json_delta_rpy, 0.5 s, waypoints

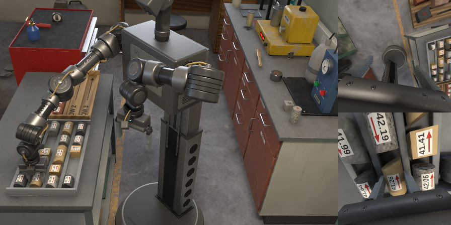R 635 -148 857, 0 0 -100, -77 63 0, 47. L 385 247 1242, 0 0 -100, 34 -94 0, 110. Base. Camera 978 1039 2128, -55 -57 -61, -75 66 5

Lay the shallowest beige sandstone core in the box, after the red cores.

{"right": {"position": {"x": -8.6, "y": -10.7, "z": 73.4}, "grip": 0.27}, "left": {"position": {"x": -0.3, "y": 0.3, "z": 0.0}, "rotation": {"roll": 0.3, "pitch": 0.0, "yaw": -0.2}}}
